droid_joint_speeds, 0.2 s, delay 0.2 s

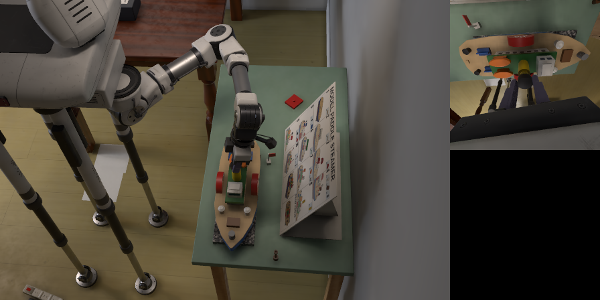R joints -46 96 78 122 67 97 91, 580 -115 188, -20 -4 -98, 17 -98 0, 30. Torso joints 592. Base. Camera 736 -1012 1528, -12 57 -81, 99 10 -7

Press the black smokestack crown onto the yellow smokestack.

[0.00, -0.01, 0.02, 0.00, 0.02, -0.01, 0.01, 0.82, 0.000, 0.000, 0.000, 0.00]
